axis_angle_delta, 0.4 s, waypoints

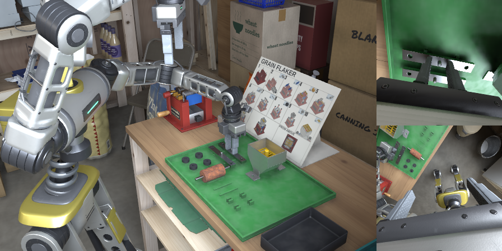R 339 39 506, 0 0 -100, 0 -100 0, 110. L 457 349 37, 0 0 -100, 64 -76 0, 30. Base. Camera 564 -904 817, -18 86 -48, 98 18 -5

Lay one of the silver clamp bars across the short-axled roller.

left position: 0.1 0.0 0.1; gripper: 0.0
